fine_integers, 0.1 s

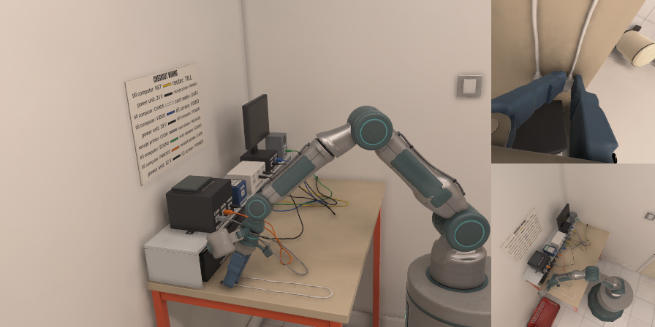R 623 345 836, 32 32 -89, -13 95 29, 13. Base. Camera -30 1352 1594, 46 -83 -31, -88 -47 -8
62288,34478,83610,-1075,27654,4494,1336,0,0,0

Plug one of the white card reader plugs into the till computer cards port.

62269,34518,83349,-1071,27674,4516,15,13,-3,-1
